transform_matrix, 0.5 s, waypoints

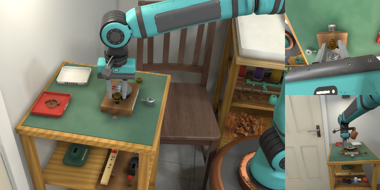R 681 61 907, 0 0 -100, 100 3 0, 33. Camera 592 865 1523, 1 -79 -61, -100 -4 3
matrix: -0.033 0.999 -0.004 0.681 0.999 0.033 -0.002 0.061 -0.002 -0.004 -1.000 0.907; gripper: 0.033

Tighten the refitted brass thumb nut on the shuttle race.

matrix: -0.944 0.331 -0.001 0.681 0.331 0.943 -0.003 0.061 0.000 -0.003 -1.000 0.907
